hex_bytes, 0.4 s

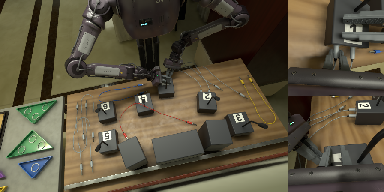R 83 897 579, 83 56 5, 7 0 -100, 22. L 84 938 635, -30 82 -49, -93 -37 -6, 13. Base. Camera 976, -8 88 46, 100 9 0

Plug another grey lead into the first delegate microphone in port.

800800800800800800CC77F880480080581A7FFFF5800800800
